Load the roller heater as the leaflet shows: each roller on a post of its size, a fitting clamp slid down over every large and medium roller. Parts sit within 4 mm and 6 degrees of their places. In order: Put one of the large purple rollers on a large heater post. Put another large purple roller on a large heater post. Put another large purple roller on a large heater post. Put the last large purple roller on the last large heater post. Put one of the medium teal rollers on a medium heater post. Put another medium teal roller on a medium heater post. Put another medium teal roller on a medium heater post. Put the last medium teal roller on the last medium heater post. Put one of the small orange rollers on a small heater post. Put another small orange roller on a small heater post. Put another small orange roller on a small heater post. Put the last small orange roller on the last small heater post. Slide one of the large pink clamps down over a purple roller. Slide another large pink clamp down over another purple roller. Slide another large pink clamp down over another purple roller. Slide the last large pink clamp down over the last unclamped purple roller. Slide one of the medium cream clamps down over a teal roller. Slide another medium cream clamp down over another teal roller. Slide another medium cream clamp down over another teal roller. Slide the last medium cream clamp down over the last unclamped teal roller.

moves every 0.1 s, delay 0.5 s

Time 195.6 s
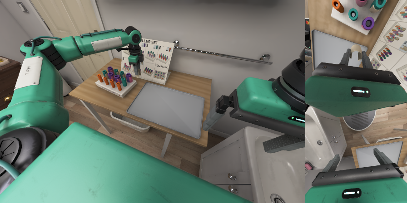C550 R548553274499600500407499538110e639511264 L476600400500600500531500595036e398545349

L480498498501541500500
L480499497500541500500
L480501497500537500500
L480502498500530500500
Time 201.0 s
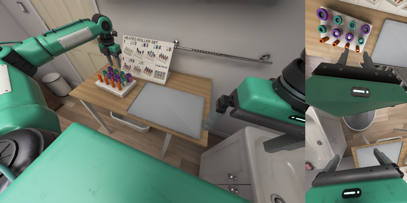C550 R548553274499600500407499538110e639511264 L439585400500600500593500463047e376545333

hold
hold
hold
hold
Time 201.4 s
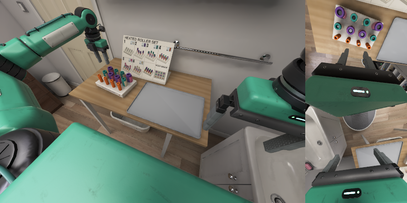C550 R548553274499600500407499538110e640511264 L427582400500600500593500463047e372546328

hold
hold
hold
hold
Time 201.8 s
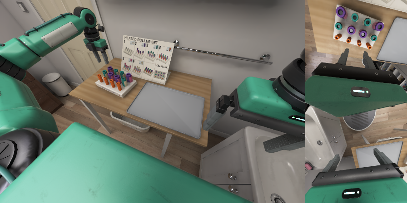C550 R548553274499600500407499538110e639511264 L426582400500600500593500463047e372546328

hold
hold
hold
hold
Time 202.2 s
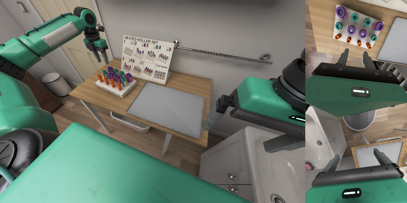C550 R548553274499600500407499538110e639511264 L426582400500600500593500463047e372546328

hold
hold
hold
hold
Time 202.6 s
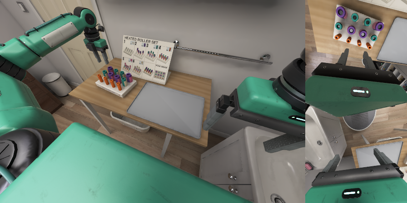C550 R548553274499600500407499538110e639511264 L426582400500600500593500463047e372546328

done
